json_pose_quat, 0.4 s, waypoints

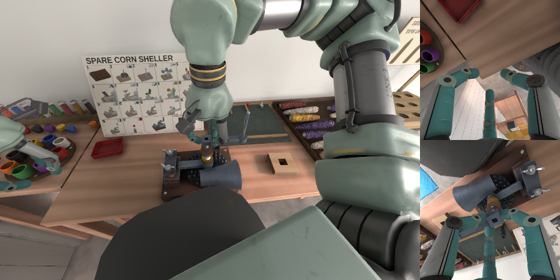R 325 -122 172, 0 -3 -100, 97 24 0, 23, tips 0 -16 146, 24 14 145, -14 6 146. L 395 267 148, 1 0 -100, -27 -96 -1, 45, tips 0 30 146, 27 -15 147, -26 -16 146. Base. Head -22 47. Camera 99 -29 430, 63 -26 -73, -37 -93 0
{"right": {"position": [0.325, -0.122, 0.172], "rotation": [0.012, 0.617, 0.787, -0.012], "gripper": 0.023, "thumb": [0.000, -0.016, 0.146], "index": [0.024, 0.014, 0.145], "middle": [-0.014, 0.006, 0.146]}, "left": {"position": [0.395, 0.267, 0.148], "rotation": [0.002, -0.991, 0.136, -0.003], "gripper": 0.045, "thumb": [0.000, 0.030, 0.146], "index": [0.027, -0.015, 0.147], "middle": [-0.026, -0.016, 0.146]}, "base": [0.000, 0.000, 0.000], "head": [-0.384, 0.821]}

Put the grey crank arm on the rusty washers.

{"right": {"position": [0.325, -0.123, 0.165], "rotation": [0.012, 0.617, 0.787, -0.013], "gripper": 0.009, "thumb": [0.000, 0.004, 0.133], "index": [-0.002, -0.004, 0.130], "middle": [0.013, -0.011, 0.125]}, "left": {"rotation": [0.003, -0.991, 0.136, -0.003], "thumb": [0.000, 0.031, 0.146]}}
